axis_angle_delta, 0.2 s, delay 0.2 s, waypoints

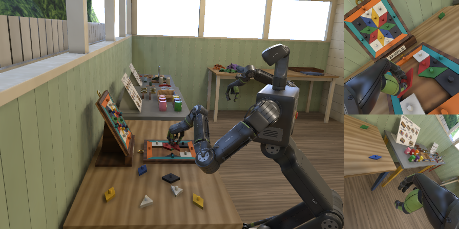R 348 -408 225, 1 1 -100, 93 -36 0, 31, tips 15 24 124, 24 70 125, 6 70 125, -10 40 66, -22 39 59. L 490 154 80, 13 -11 -98, -92 -38 -8, 6, tips 15 -34 124, 23 -55 125, 6 -57 125, -10 -43 56, -22 -42 51. Base. Camera -149 1552 666, 41 -87 -27, -90 -44 3

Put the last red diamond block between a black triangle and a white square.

right position: 0.0 0.0 0.0; rotation: -0.26 0.26 0.93 0.3; gripper: 3.1; thumb: 0.0 0.0 0.0; middle: 0.1 0.0 0.0; ring: 0.0 0.0 0.0; little: 0.1 0.0 -0.1
left position: -0.1 -0.2 -1.6; rotation: -0.88 -0.48 0.02 0.1; gripper: 0.0; thumb: 0.0 -0.7 -0.2; index: 0.0 0.2 -0.1; middle: 0.0 0.4 -0.2; ring: 0.0 0.0 0.1; little: 0.0 0.1 0.1
base: 0.0 0.0 0.0
